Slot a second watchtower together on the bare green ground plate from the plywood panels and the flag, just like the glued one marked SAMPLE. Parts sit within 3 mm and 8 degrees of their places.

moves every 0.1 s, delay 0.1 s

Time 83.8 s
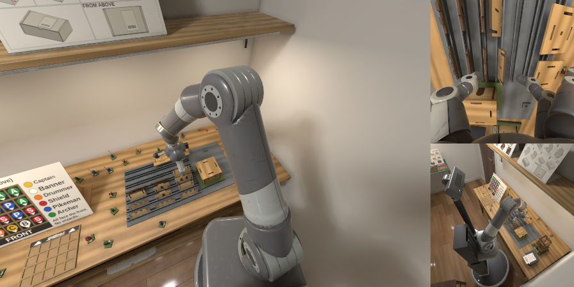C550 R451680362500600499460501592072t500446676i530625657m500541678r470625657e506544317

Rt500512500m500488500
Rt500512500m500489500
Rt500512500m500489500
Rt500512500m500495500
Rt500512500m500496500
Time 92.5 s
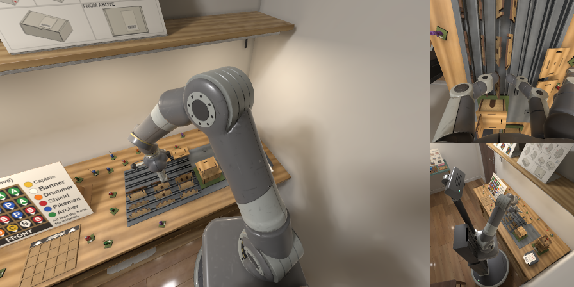C550 R434673345501600501460499592014t500480676i530625657m500518678r470624657e501540309

R479519497
R491517499
R498512500
R501505501
hold
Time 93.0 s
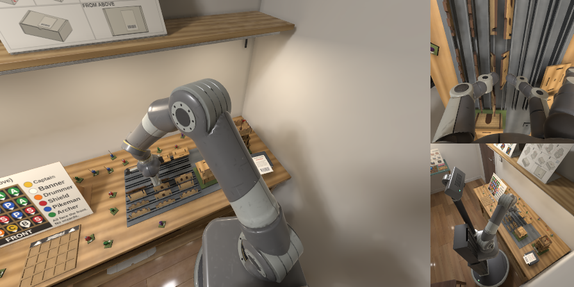C550 R424683344500600500461500592014t500480676i530625657m500518678r470624657e492548314

R500499500500501500500
hold
hold
R500504501
R499507503
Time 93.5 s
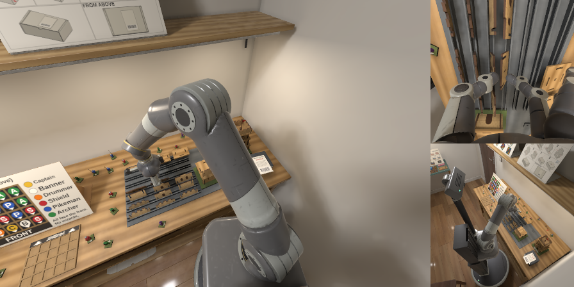C550 R424683344500600500461500592014t500480676i530625657m500518678r470624657e492548314

R497507506
R497504508
R497502508
R497501509
R497503509t500499500
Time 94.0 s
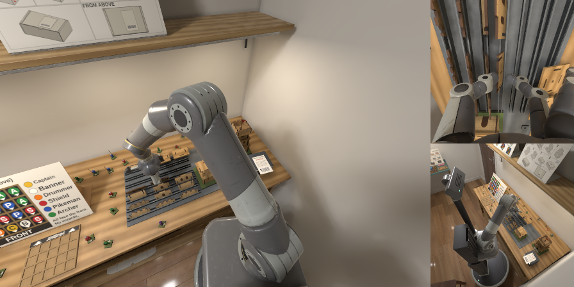C550 R422685347500600500461500592014t500480676i530625657m500518678r470624657e490551316

R497505507
R498507504
R500508501
R501506499
R502502497t500504500m500496500
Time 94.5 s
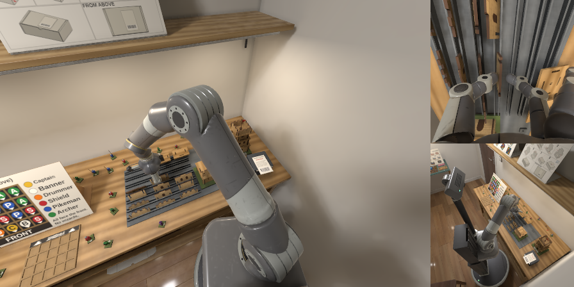C550 R421689350500600500461500592015t500480676i530625657m500518678r470624657e488554318

R502500496m500495500
R501499497t500504500
R501500498t500504500m500495500
Rt500504500m500495500
R500500500t500504500m500495500
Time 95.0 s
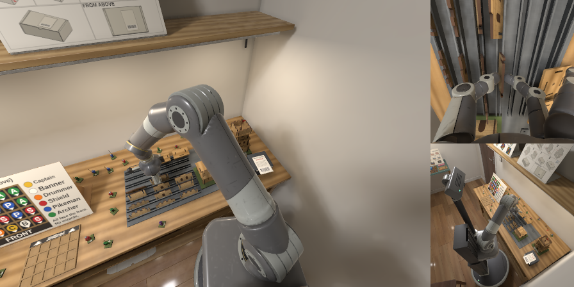C550 R422689349500600500461500592005t500484676i530625657m500512678r470624657e488554318

Rt500499500m500499500
R500498500t500504498i500498502m500492496r500498502
R500489500t500509496i500493506m500485493r500496504
R502477500t500513494m500481490r500493506
R510465503500499501500i500492506m500482491r500492506
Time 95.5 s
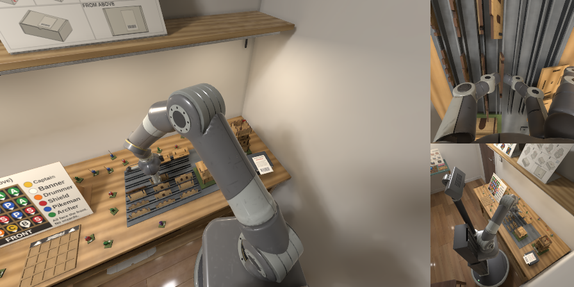C550 R422686349500600500461500592000t500486675i530621660m500509677r470622659e489553317

R521460507501499501500i500492506r500492506
R537467512502500500500t500512495i500492506r500492506
R550478516502500500500i500492505r500492505
R556486517502499501500i500492505r500492505
R558488518503499501500i500492505r500492505
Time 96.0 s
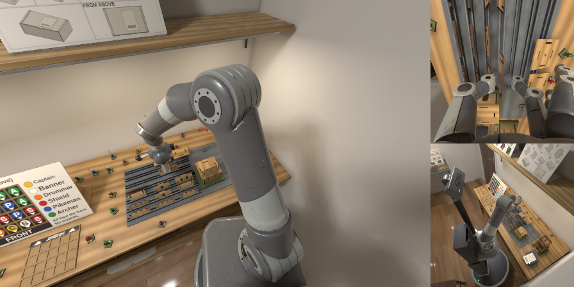C550 R440669355498600504460496592000t500486675i530609669m500509677r470609668e504540310

R557489518503500501500i500492505r500492505
R556489518503500501500i500493504r500492505
R556489518503499501500i500496502r500492504
R553490516503499500500
R545497514502500500500i500498501r500496502
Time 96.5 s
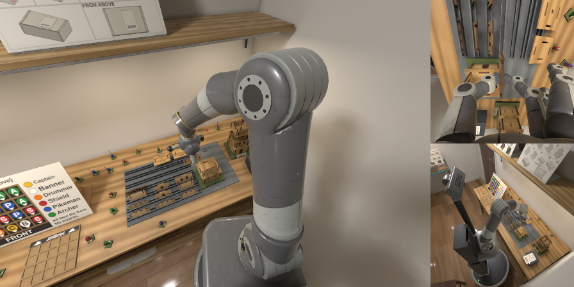C550 R472663365495599510459489591000t500486675i530599675m500509677r470598675e522530301

R536505512502500500500
R521512507
R508515502
R501510500
hold
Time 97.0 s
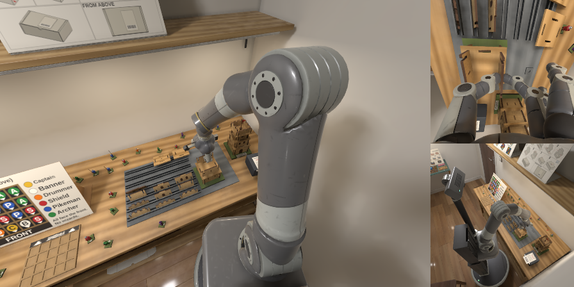C550 R485667369495599512459487590000t500486675i530598675m500509677r470595676e527530301

R500500500
hold
hold
hold
R500500500499500500500
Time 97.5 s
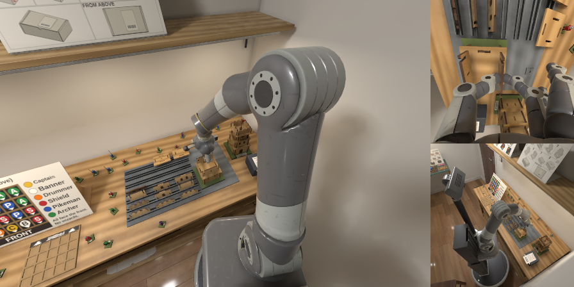C550 R485668369495599512459487590000t500486675i530598675m500509677r470595676e527530301

R500501501498500500500
R500503501498500499500
R500504500
R500504500499500500500
R500505500
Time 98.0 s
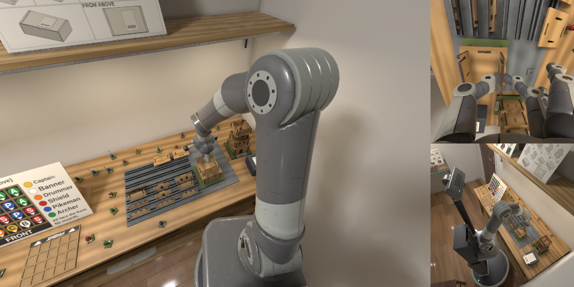C550 R485669369496599510459489590000t500486675i530598675m500509677r470595676e526531303

R500505500
R500504500
R500503500
hold
hold
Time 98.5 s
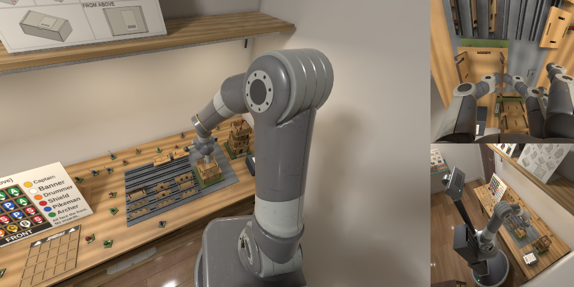C550 R485671370495599509459490591000t500486675i530598675m500509677r470595676e526532305

Rt500509496m500487494
Rt500503499m500495498
Rt500499500m500501500
Rt500498500m500502500
Rt500496500m500503500
R500500500t500495500m500503500
Rm500503500
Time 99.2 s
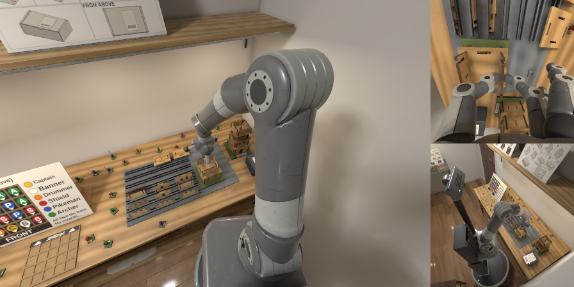C550 R485671370495599509459490590004t500484675i530598675m500512678r470595676e526532305

Rt500498500i500511494m500504500r500512493
Ri500516490m500504500r500517491
Ri500516490r500520487
Rt500499501i500513490r500516489
Ri500512490r500511491
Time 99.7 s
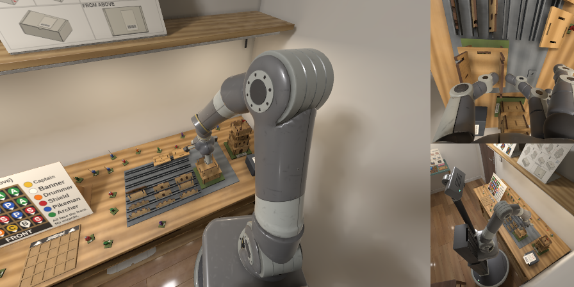C550 R485671370495599509459490590013t500481675i530611668m500517678r470611668e526532305

R500498500i500509492r500509493
R500489500
R498478499i500503498r500503497
R488470494
R474470489r500501499
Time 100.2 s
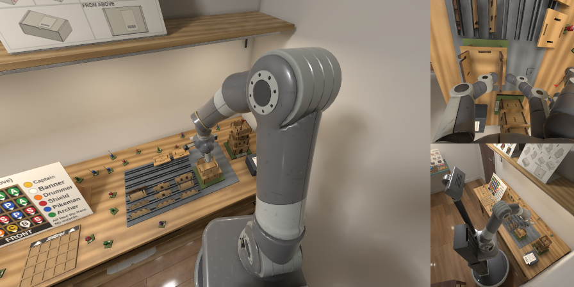C550 R484666369495599510459489590015t500480676i530624657m500517678r470624657e527530302

R459486483498500499500r500505496
R448504479r500505496
R445514478498501499500r500502498
R444514477498501499500
R445514477498500499500e473513517
